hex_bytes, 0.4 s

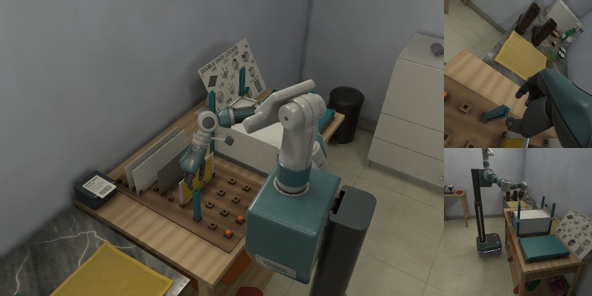R -90 1026 1039, 2 100 0, -57 1 -82, 23, tips 15 20 124, 15 73 126, 7 43 74, -10 40 66, -22 39 59. Base. Camera 2010, 0 64 77, 100 0 0

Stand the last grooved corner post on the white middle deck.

7F48068C57ED7EC800C23800800800800800800800800800800800800800800800800800800
